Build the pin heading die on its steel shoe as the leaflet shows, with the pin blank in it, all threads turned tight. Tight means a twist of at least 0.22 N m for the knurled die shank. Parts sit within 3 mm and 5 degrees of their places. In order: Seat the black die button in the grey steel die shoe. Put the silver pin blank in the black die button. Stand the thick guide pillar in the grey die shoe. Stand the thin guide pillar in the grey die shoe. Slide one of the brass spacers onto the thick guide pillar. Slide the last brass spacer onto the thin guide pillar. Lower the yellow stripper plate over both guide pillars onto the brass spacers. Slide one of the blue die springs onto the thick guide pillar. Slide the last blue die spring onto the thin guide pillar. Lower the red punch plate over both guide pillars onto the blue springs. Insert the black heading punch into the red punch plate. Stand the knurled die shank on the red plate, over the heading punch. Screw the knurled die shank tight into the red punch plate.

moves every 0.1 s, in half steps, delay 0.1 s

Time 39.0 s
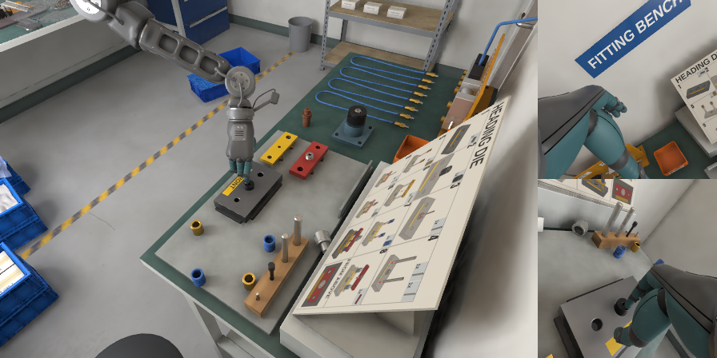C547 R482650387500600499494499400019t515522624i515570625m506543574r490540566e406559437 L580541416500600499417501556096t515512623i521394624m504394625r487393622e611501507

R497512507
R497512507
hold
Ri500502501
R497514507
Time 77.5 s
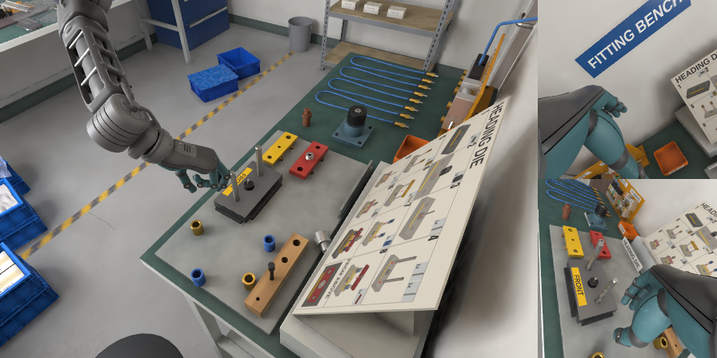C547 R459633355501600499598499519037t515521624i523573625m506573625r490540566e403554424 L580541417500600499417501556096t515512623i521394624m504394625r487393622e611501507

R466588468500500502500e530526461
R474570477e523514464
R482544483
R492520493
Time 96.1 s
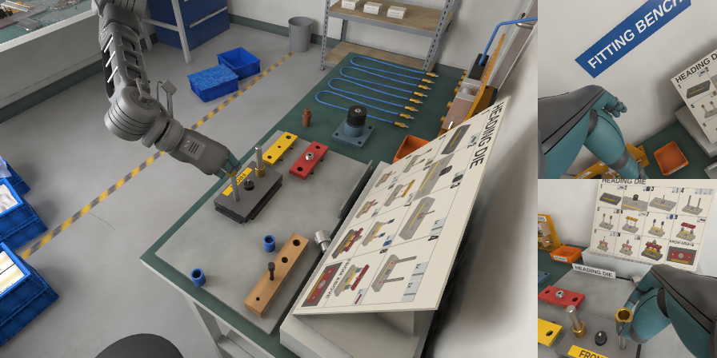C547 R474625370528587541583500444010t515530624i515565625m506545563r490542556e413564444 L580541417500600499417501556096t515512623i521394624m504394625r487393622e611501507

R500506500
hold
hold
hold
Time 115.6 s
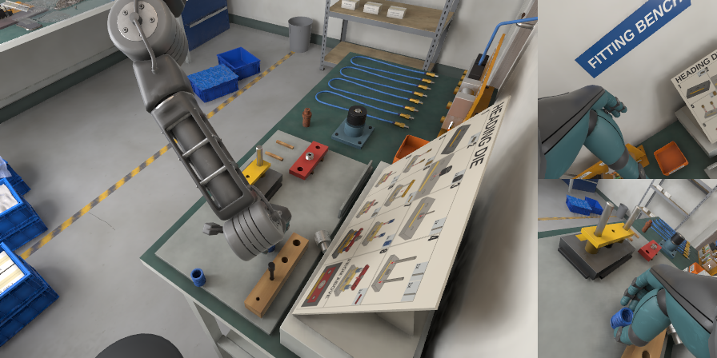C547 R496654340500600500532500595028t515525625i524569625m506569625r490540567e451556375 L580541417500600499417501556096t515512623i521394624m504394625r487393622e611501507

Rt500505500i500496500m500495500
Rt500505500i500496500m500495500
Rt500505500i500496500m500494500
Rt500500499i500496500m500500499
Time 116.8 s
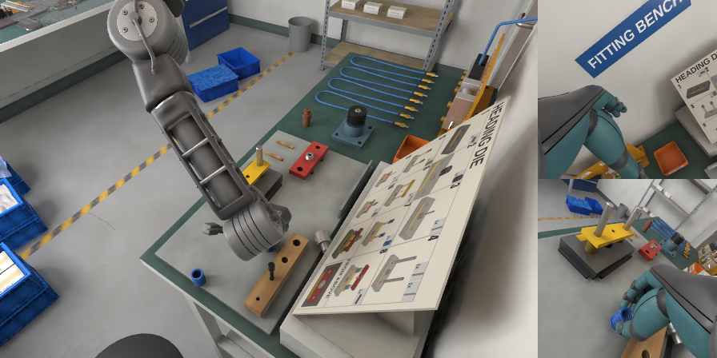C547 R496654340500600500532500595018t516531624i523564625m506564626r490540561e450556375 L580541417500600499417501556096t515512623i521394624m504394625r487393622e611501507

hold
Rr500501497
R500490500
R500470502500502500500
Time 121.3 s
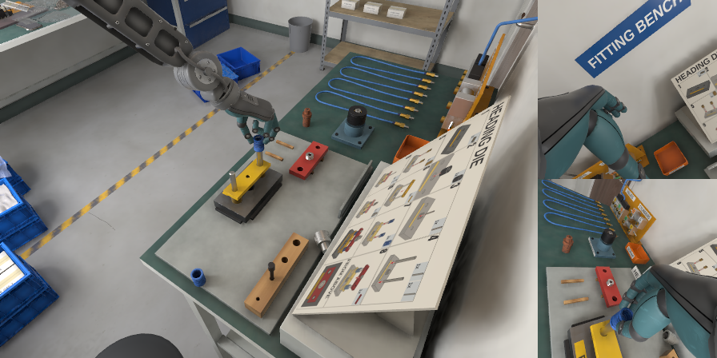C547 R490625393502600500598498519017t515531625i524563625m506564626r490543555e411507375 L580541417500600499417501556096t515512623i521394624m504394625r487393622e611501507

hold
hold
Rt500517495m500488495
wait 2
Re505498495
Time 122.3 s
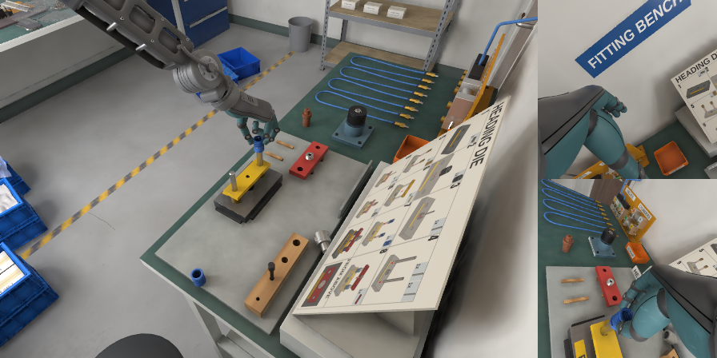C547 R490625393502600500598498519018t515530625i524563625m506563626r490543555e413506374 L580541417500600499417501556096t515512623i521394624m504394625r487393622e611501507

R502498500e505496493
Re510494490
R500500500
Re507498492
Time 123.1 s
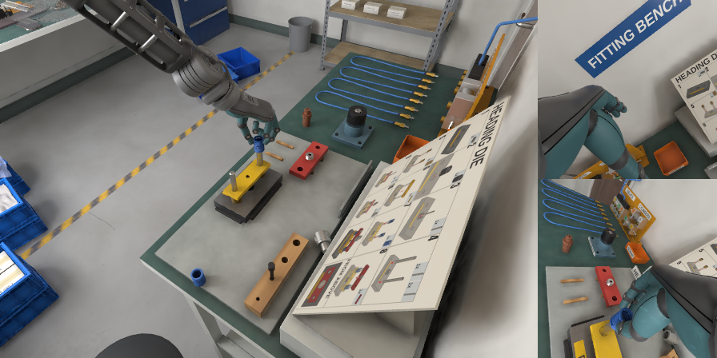C547 R490625393501600500598499519018t515530625i524563625m506563626r490543555e415505372 L580541417500600499417501556096t515512623i521394624m504394625r487393622e611501507

Re508496492 Le498500500
hold
hold
hold
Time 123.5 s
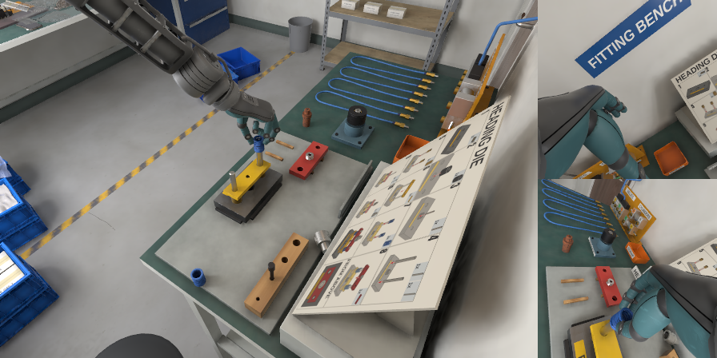C547 R490625393501600500598499519018t515530625i524563625m506563626r490543555e417504371 L580541417500600499417501556096t515512623i521394624m504394625r487393622e611501507

hold
hold
R500514502
R500532502
R502546502e532532477
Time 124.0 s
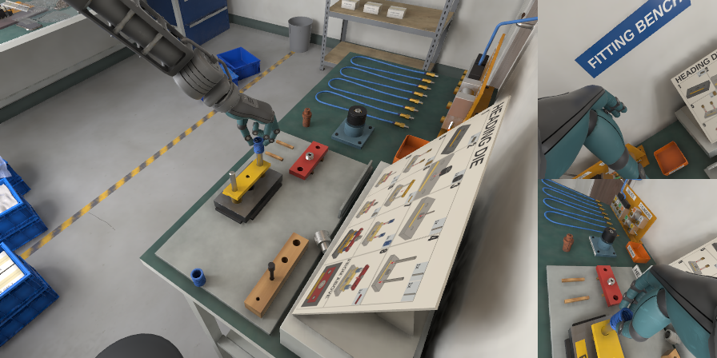C547 R490628393501600500598499519018t515530625i524563625m506563626r490543555e418507370 L580541417500600499417501556096t515512623i521394624m504394625r487393622e611501507

R498550502
R498544502e531530483
R500530502e521522491
R500516500e508512498
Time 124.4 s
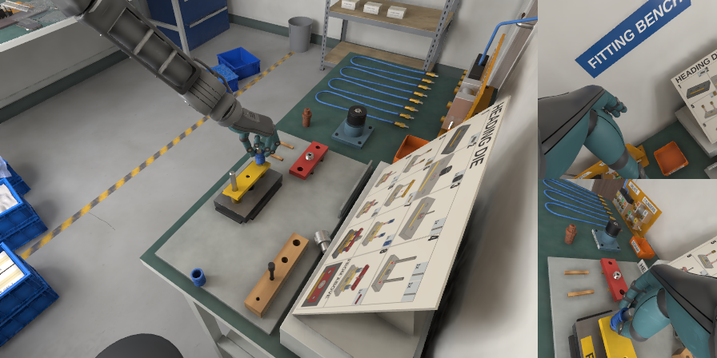C547 R490637393501600500598499519018t515530625i524563625m506563626r490543555e425513366 L580541417500600499417501556096t515512623i521394624m504394625r487393622e611501507

Re500504502
hold
hold
R500500500t500513496i499495498m500491495
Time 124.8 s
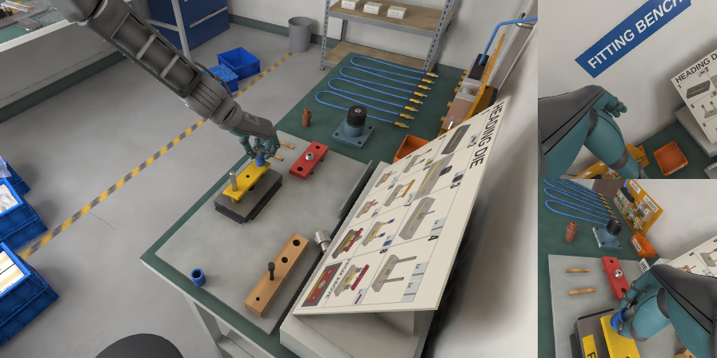C547 R490638393501600500598499519018t515530625i524563625m506563626r490543555e425513366 L580541417500600499417501556096t515512623i521394624m504394625r487393622e611501507

Rt500504499i500498500m500497499
Rt500499500i500501500m500501500
Rt500497500i500504500m500503500
Rt500496500i500506500m500505500
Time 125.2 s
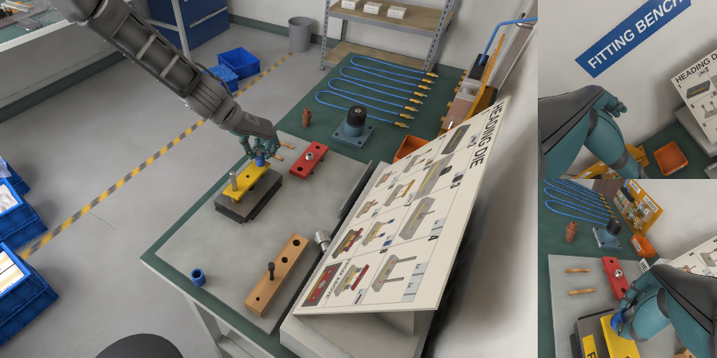C547 R490638393501600500598499519022t515528625i524564625m506565625r490543555e425513366 L580541417500600499417501556096t515512623i521394624m504394625r487393622e611501507

Rt500490499i500510500m500510500r500498504
Rt500493499i500507500m500507500r500499505
Rt500496500r500500507
Rr500499506
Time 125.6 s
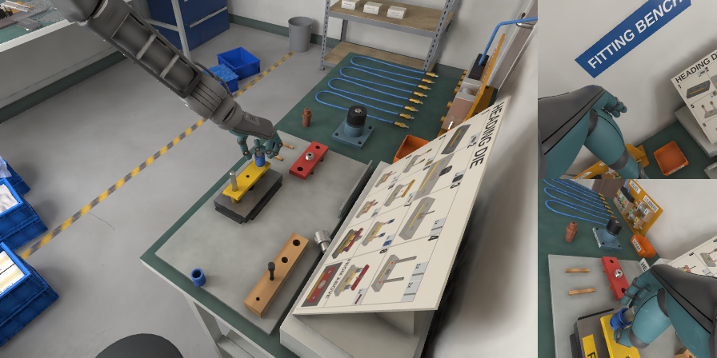C547 R490638393501600500598499519038t515520624i524573625m506573625r490542561e425513366 L580541417500600499417501556096t515512623i521394624m504394625r487393622e611501507

Rt500501500m500499500
Rr500499503
hold
R500496500
R500478500
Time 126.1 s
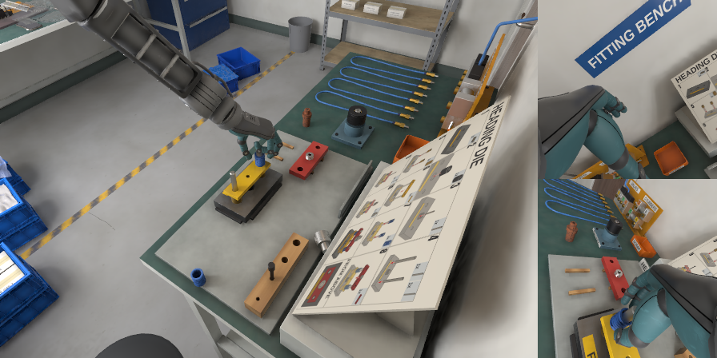C547 R490638393501600500598499519037t515521624i524573625m506573625r490541566e425513366 L580541417500600499417501556096t515512623i521394624m504394625r487393622e611501507

R499456496
R492436483500502500500
R487430470
R484454463500504500500
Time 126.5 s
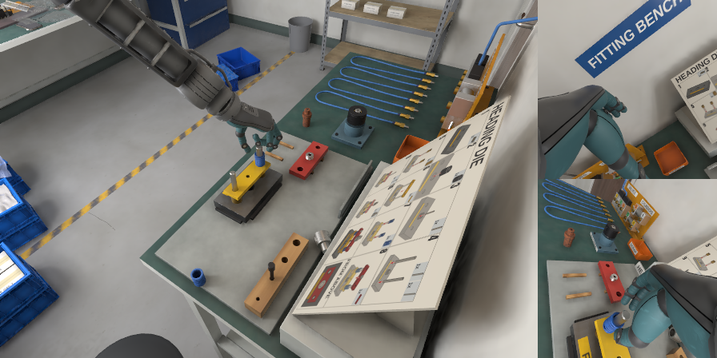C547 R489628391501600500598499518037t515521624i524573625m506573625r490541566e416504372 L580541417500600499417501556096t515512623i521394624m504394625r487393622e611501507

R483484461500504500500
R486500462500504500500
R484502463500504500500
R484500463500504500500
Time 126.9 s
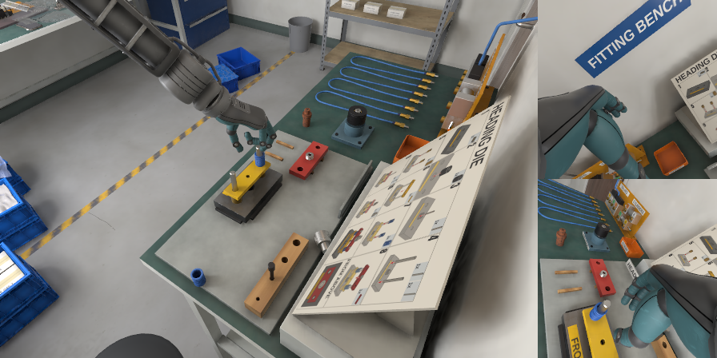C547 R486624383501600500599499516037t515521624i524573625m506573625r490541566e408504379 L580541417500600499417501556096t515512623i521394624m504394625r487393622e611501507

R473500444500506500500
R464500420500508500500
R456502403500510500500
R455504399500510502500
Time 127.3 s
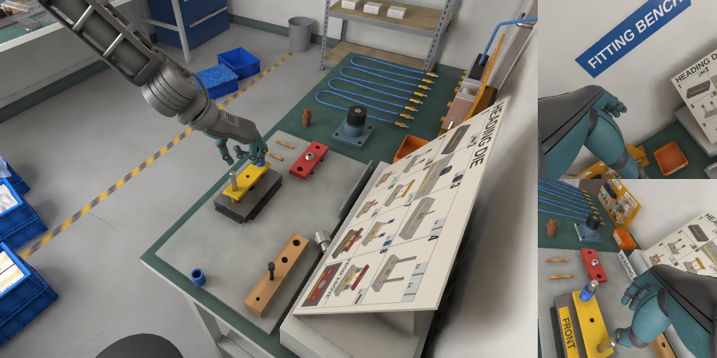C547 R479624369502600500599498511037t515521624i524573625m506573625r490541566e402508386 L580541417500600499417501556096t515512623i521394624m504394625r487393622e611501507

R456510401500510502500
R458518403500510502500e505530497
R463526416498508500500e512532489
R472528437498506500500e529508465
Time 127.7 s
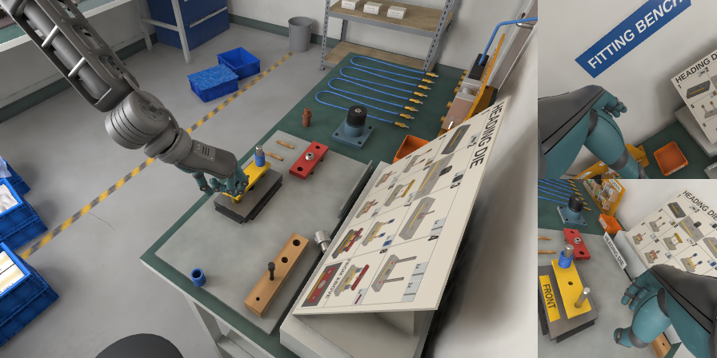C547 R470627348501600501600499503037t515521624i524573625m506573625r490541566e403514386 L580541417500600499417501556096t515512623i521394624m504394625r487393622e611501507

R476530448e550482440
R479530449500504502500e566474428
R479534451500506502500e575484430
R480538455
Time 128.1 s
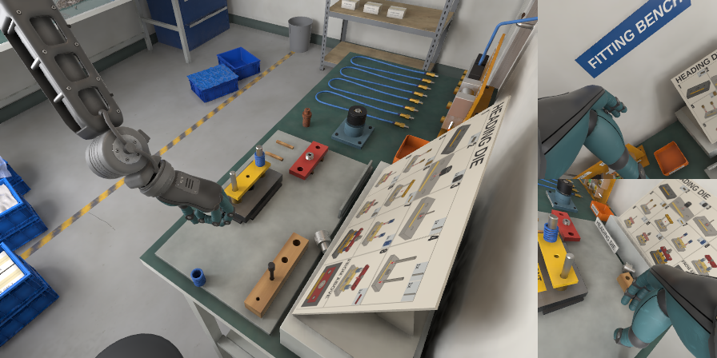C547 R465633337500600501600500500037t515521624i524573625m506573625r490541566e416511372 L580541417500600499417501556096t515512623i521394624m504394625r487393622e611501507

R482538455498504500500
R478546445498506500500
R471554435498508500500
R478552437498506500500
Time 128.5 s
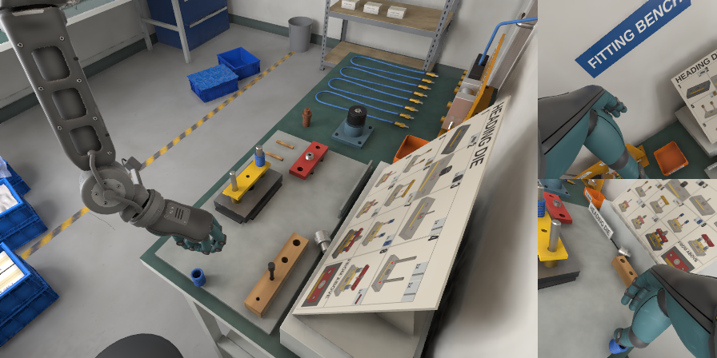C547 R460643326500600500600500497037t515521624i524573625m506573625r490541566e435517361 L580541417500600499417501556096t515512623i521394624m504394625r487393622e611501507

R483540452500506500500e548566496
R490524472
hold
hold
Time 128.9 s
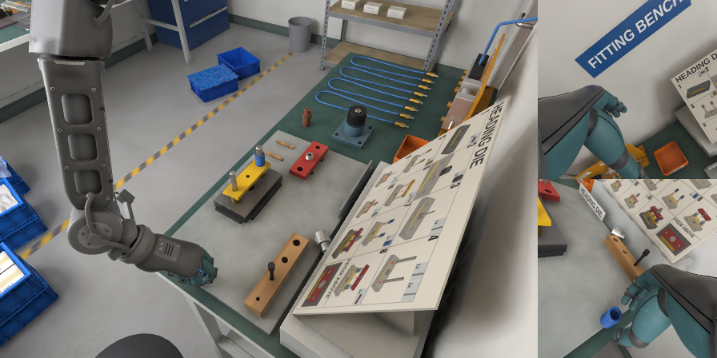C547 R457650317500600501600500493037t515521624i524573625m506573625r490541566e442527361 L580541417500600499417501556096t515512623i521394624m504394625r487393622e611502507

hold
R501502516i500499500
R504506528498500500500e477486505
R505516521e483502508
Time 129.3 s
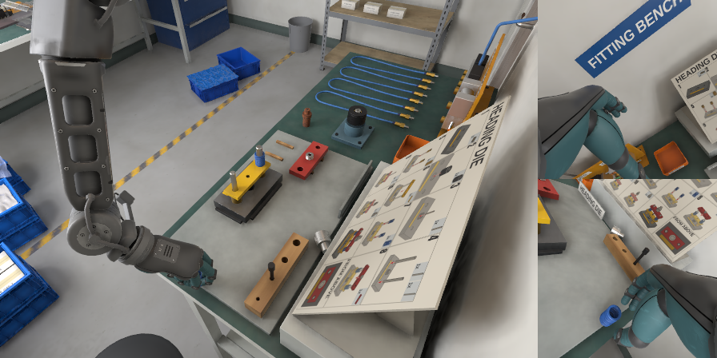C547 R457650319500600500600500493037t515521624i524573625m506573625r490541566e440526361 L580541417500600499417501556096t515512623i521394624m504394625r487393622e611501507

R502526508e504522507
R503520503e507522505
R500508502
hold
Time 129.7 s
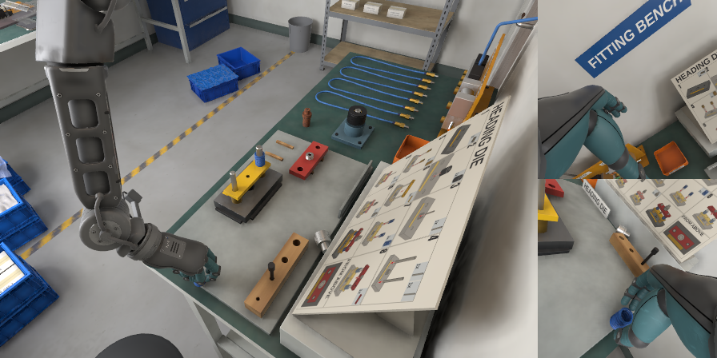C547 R458654321500600500600500493036t515521624i524572625m506573625r490541566e440529362 L580541417500600499417501556096t515512623i521394624m504394625r487393622e611501507

hold
hold
hold
Rt500505500i500496500m500495500
hold
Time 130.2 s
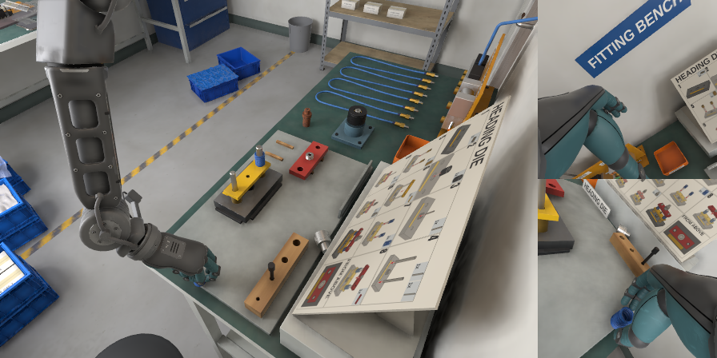C547 R458654321500600499600500493036t515521624i524572625m506572625r490541566e440529362 L580541417500600499417501556096t515512623i521394624m504394625r487393622e611501507

Ri500496500m500495500
Rt500504500i500496500m500495500
Rt500504500i500496500m500495500
Rt500504500i500496500m500495500
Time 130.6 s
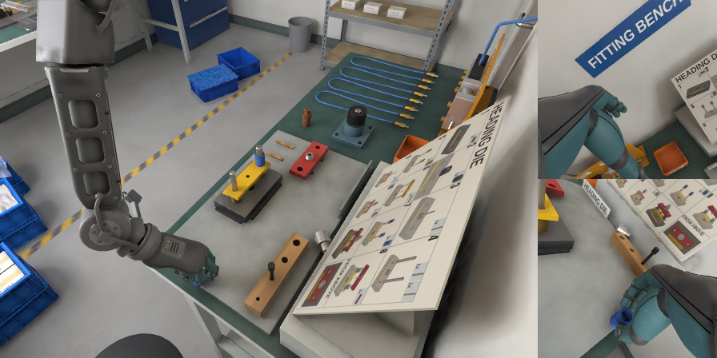C547 R458654321500600499600500493024t515527624i524566625m506566625r490541566e440529362 L580541417500600499417501556096t515512623i521394624m504394625r487393622e611501507

Rt500504500i500496500m500499500
R500500500t500499500i500496500
Rt500501500i500499500m500498499
Rt501507498i499498499m500495498r500500499
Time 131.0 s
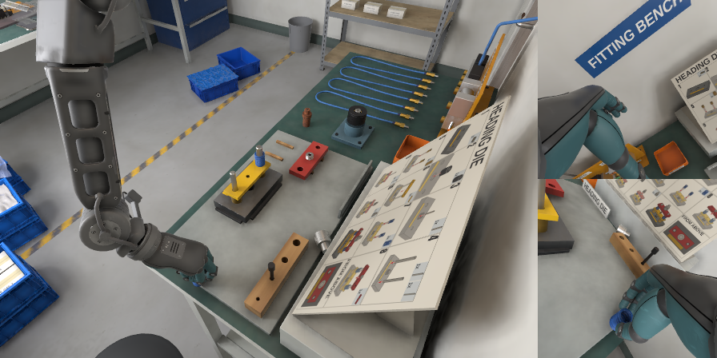C547 R458654321500600499600500493021t515527625i524563626m506565626r490541566e440529362 L580541417500600499417501556096t515512623i521394624m504394625r487393622e611501507

Rt501514496i499496498m500493497r500500497
hold
Ri499495499r500500497
Rt501512497m499493498r500500497
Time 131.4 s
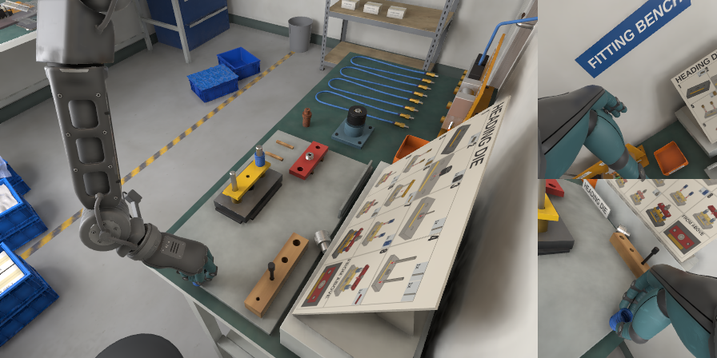C547 R458654321500600499600500493018t515530624i524563625m507563625r490541563e440529362 L580541417500600499417501556096t515512623i521394624m504394625r487393622e611501507

Ri499494499
Rt501513497i499494498r500500497
hold
R500490500t500514496i499494498m500493497r500501497
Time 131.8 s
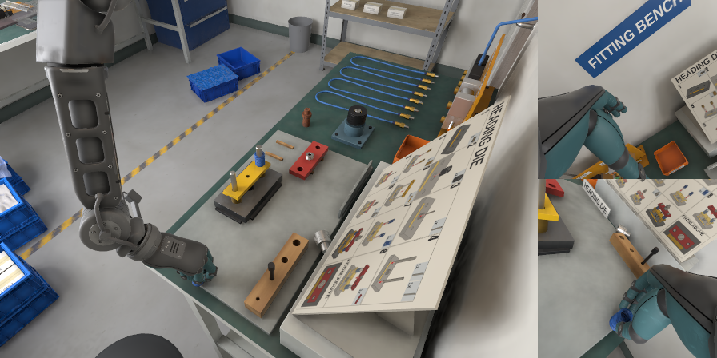C547 R458654321500600499600500493018t515530624i523563625m506563626r490541559e440529362 L580541417500600499417501556096t515512623i521394624m504394625r487393622e611501507

R500470502e470464503
R503450516500498502500e442442508
R513436540500494500500r500501498
R525430560500490500500t501515496i499493498m500492497
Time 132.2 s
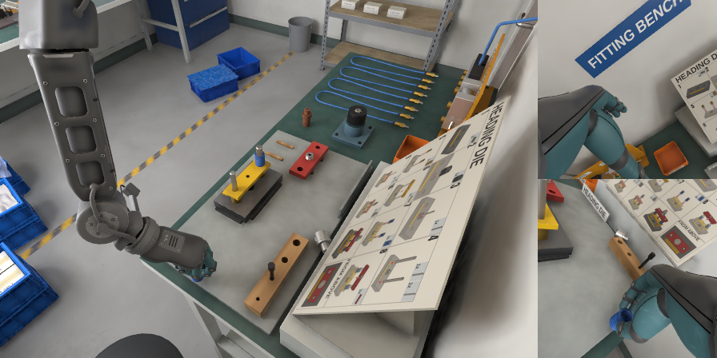C547 R459647323499600499600501494018t515530624i523563625m506563626r490542557e430518364 L580541417500600499417501556096t515512623i521394624m504394625r487393622e611501507

R532428571502488500500t501516495r500501499
R530428573502488500500i499492498m500491497
R528428574502488498500
R531434575502488498500m500491496
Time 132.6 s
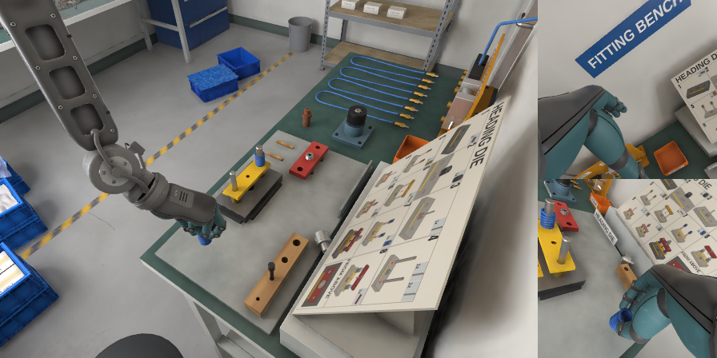C547 R465631338499600499600501503018t515530624i524563625m506563626r490543556e416503372 L580541417500600499417501556096t515512623i521394624m504394625r487393622e611501507

R532444581502488500500
R535460586502486500500
R536482590502484500500
R534496581502486500500
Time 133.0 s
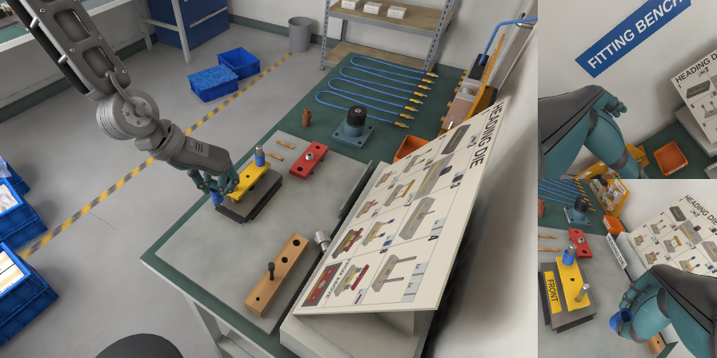C547 R472620356499600499599501513018t515530624i524562625m506563625r490543556e412495376 L580541417500600499417501556096t515512623i521394624m504394625r487393622e611501507

R526500564502490500500
R515500540502494500500
hold
hold
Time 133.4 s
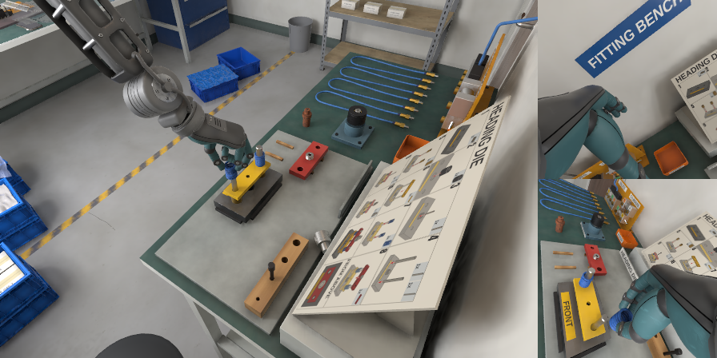C547 R476620368500600500598500519018t515530624i524562625m506563625r490543556e412495376 L580541417500600499417501556096t515512623i521394624m504394625r487393622e611501507

R500502500
hold
R500500500
R498500502
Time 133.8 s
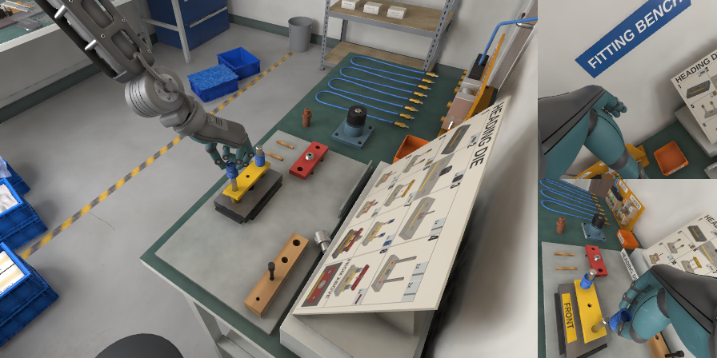C547 R476621368500600500598500519018t515530624i524562625m506563625r490543556e412495375 L580541417500600499417501556096t515512623i521394624m504394625r487393622e611501507

R499502506500500498500
R500504508
R498504509500500498500
R498504511500500498500
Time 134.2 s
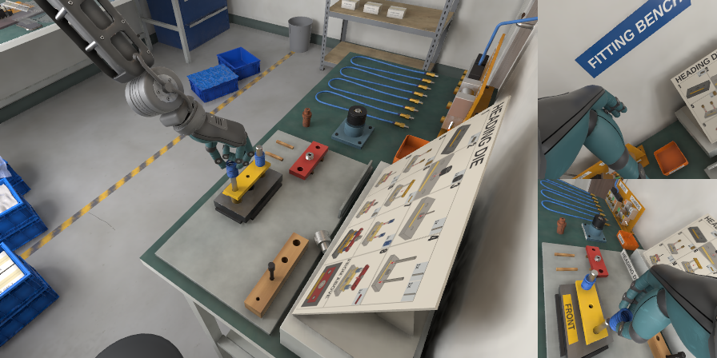C547 R476621369501600500598499519018t515530624i524562625m506563625r490543556e411496376 L580541417500600499417501556096t515512623i521394624m504394625r487393622e611501507

R498504511500500498500
R498504511500500498500
R498504509500500498500
R499506506
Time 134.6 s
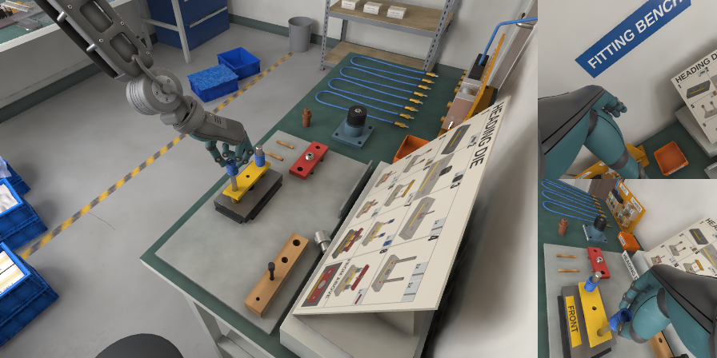C547 R476622371502600500598498519018t515530624i524562625m506563625r490543556e410497377 L580541417500600499417501556096t515512623i521394624m504394625r487393622e611501507

R498510502
R500512500
R500510500
R500506500
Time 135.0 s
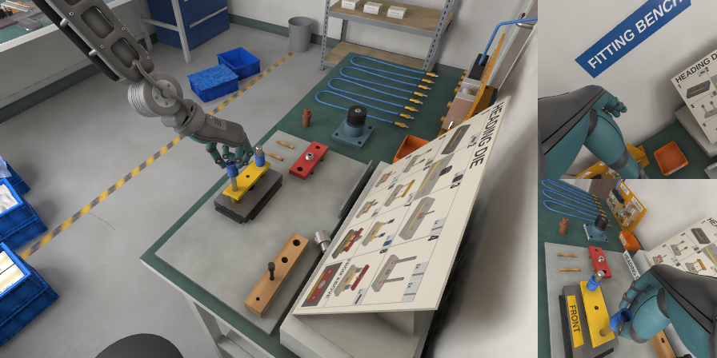C547 R476624372503600500598498519018t515530624i524562625m506563625r490543556e410499377 L580541417500600499417501556096t515512623i521394624m504394625r487393622e611501507

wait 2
R500500500
hold
R500510500
R500524500
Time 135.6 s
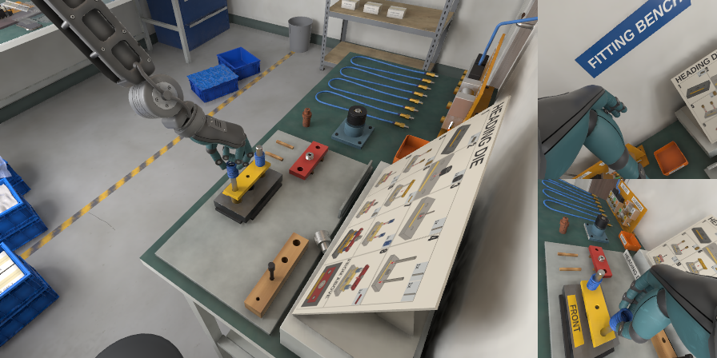C547 R476625372503600500598498519018t515530624i524562625m506563625r490543556e410500376 L580541417500600499417501556096t515512623i521394624m504394625r487393622e611501507

R500538500
R500550500
R500550498
R502538498
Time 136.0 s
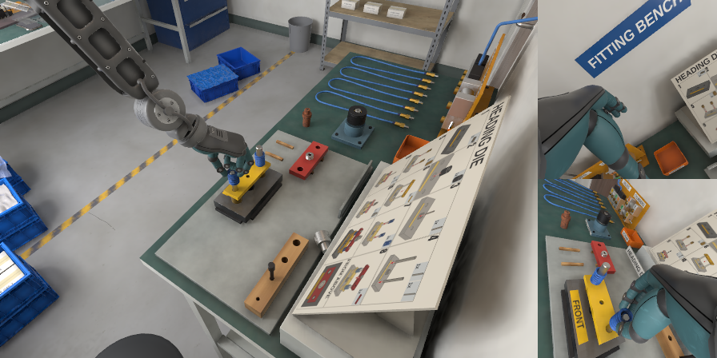C547 R476634372503600500598497519018t515530624i524562625m506563625r490543556e414507373 L580541417500600499417501556096t515512623i521394624m504394625r487393622e611501507

R500522500498500500500
hold
R498502500
hold
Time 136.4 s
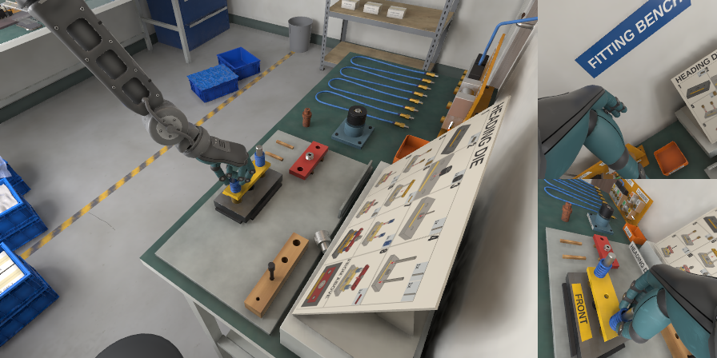C547 R476638372503600499598498519018t515530624i524562625m506563625r490543556e415509372 L580541417500600499417501556096t515512623i521394624m504394625r487393622e611501507

hold
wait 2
R500500498
hold
hold
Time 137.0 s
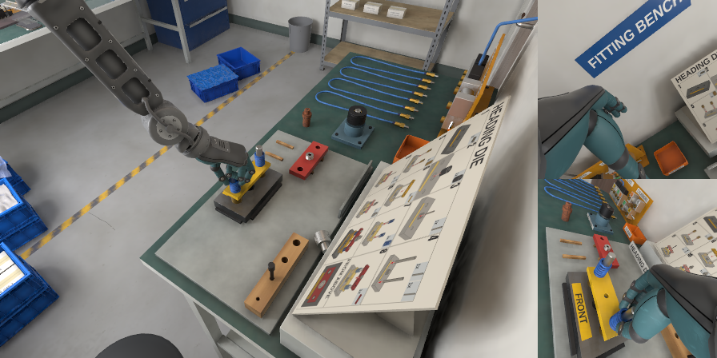C547 R476638371503600499598498519018t515530624i524562625m506563625r490543556e415509372 L580541417500600499417501556096t515512623i521394624m504394625r487393622e611501507

hold
Rt500508498i499496499m500496499
Rt501500500i500499500m500499500
Rt500498500i500502500m500502500
Rt500496500i500504500m500504500
Rt500490500i500511500m500511500r500499502
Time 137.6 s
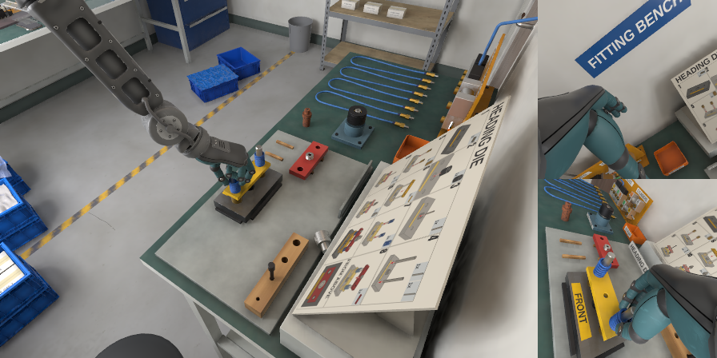C547 R476638371503600499598498519022t515528624i524564626m506565626r490543556e415509372 L580541417500600499417501556096t515512623i521394624m504394625r487393622e611501507

Rt500480500i500522500m500522499r500499505
Rt500484500i500518500m500517499r500499506
Rr500499506
Rm500502500r500499505
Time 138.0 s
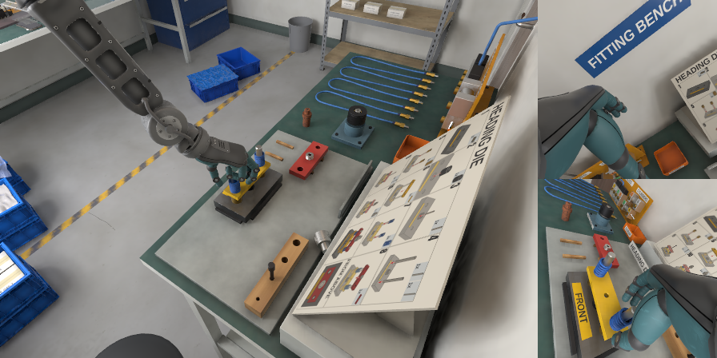C547 R476638371503600499598498519059t515510625i524584626m506585625r490541561e415509372 L580541417500600499417501556096t515512623i521394624m504394625r487393622e611501507

hold
Rr500499502
hold
Rr500500501
hold
R500488502
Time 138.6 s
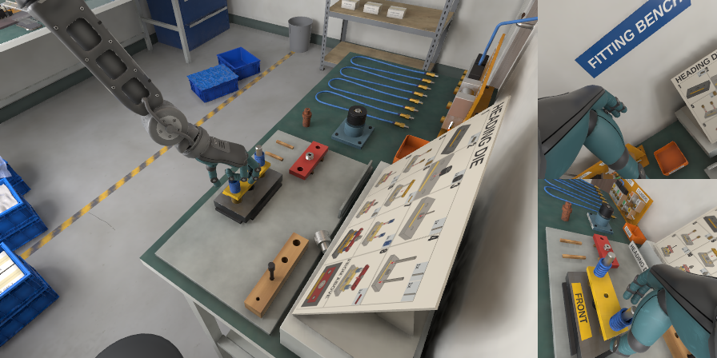C547 R476638371503600499598498519062t515508624i524586626m506586625r490540566e415509372 L580541417500600499417501556096t515512623i521394624m504394625r487393622e611501507

R500466502
R503448503500494500500
R512440508500484500500
R521444512500474500500
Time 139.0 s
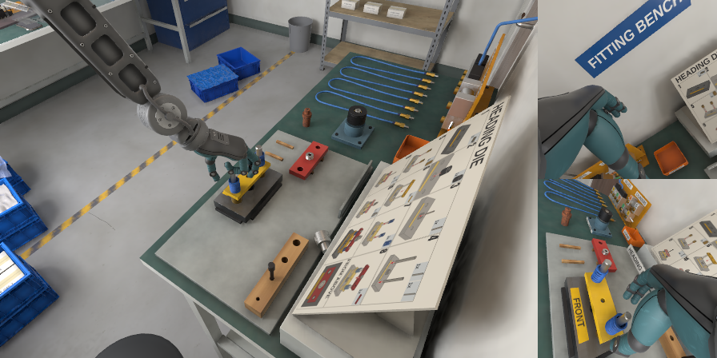C547 R476630372503600499597498522062t515508624i524586626m506586625r490540566e412502374 L580541417500600499417501556096t515512623i521394624m504394625r487393622e611501507

R536464523502456500500
R548486534502438500500
R556500541502430500500
R554502539500428500500
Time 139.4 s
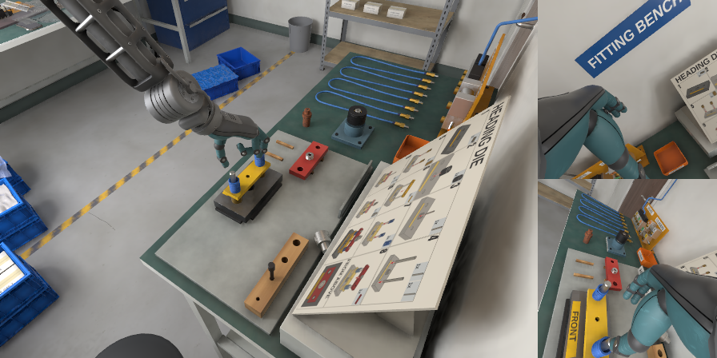C547 R484623378503600501583497556062t515508624i524586626m506586625r490540566e419501369 L580541417500600499417501556096t515512623i521394624m504394625r487393622e611501507

R553500537498428500500
R553500537498428502500
R554502539498430502500
R553502537500430500500
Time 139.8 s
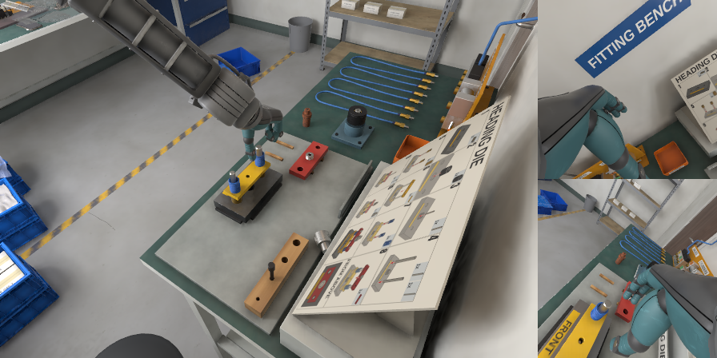C547 R495624387501600501543498590062t515508624i524586626m506586625r490540566e427513364 L580541417500600499417501556096t515512623i521394624m504394625r487393622e611501507

R554506539500428500500
R554514539498428500500
R554526541498428502500
R552540540498428502500
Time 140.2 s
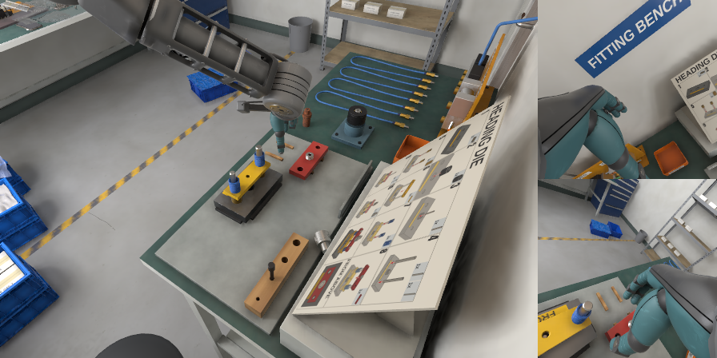C547 R507626395501600501492499600062t515508624i524586626m506586625r490540566e443530362 L580541417500600499417501556096t515512623i521394624m504394625r487393622e611501507

R552554542500430500500
R552566542500430500500
R552572540498430500500
R549572538498434500500
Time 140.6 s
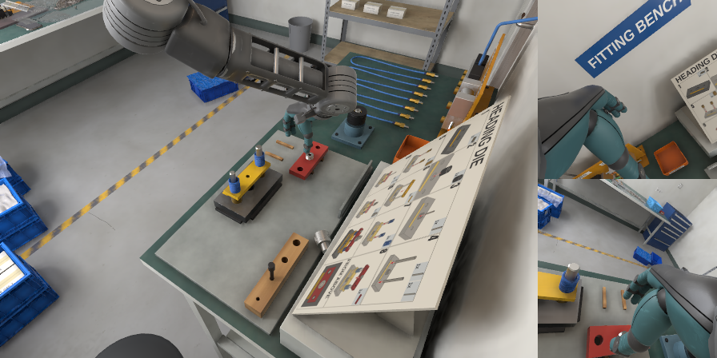C547 R518638403500600501443499582062t515508624i524586626m506586625r490540566e465547366 L580541417500600499417501556096t515512623i521394624m504394625r487393622e611501507

R539558530498446500500
R527540523498462500500
R513520512500480498500
hold
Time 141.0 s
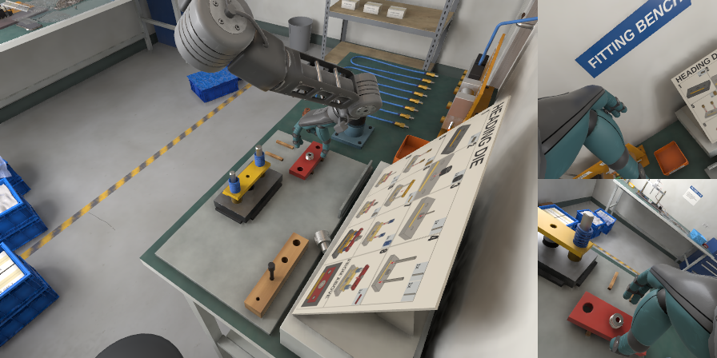C547 R525649409500600500418500557062t515508624i524586626m506586625r490540566e479554372 L580541417500600499417501556096t515512623i521394624m504394625r487393622e611501507

hold
hold
R495514495
R490530490
